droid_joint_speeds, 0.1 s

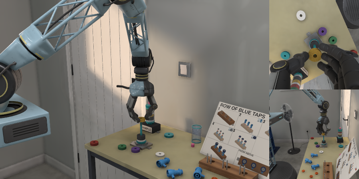R joints 30 49 45 107 -48 45 -108, 694 43 881, -2 1 -100, -87 50 2, 32, tips 0 -26 175, 30 21 177, 0 30 179, -30 22 177. Torso joints 523. Camera -224 -1079 1387, 60 76 -25, 78 -62 -2

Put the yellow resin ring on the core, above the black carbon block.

[-0.11, 0.14, -0.15, -0.01, -0.13, -0.15, 0.11, 0.89, 0.000, 0.000, 0.000, 0.000, 0.000, 0.000, 0.000, 0.000, 0.000, 0.000, 0.000, 0.000, -0.001]
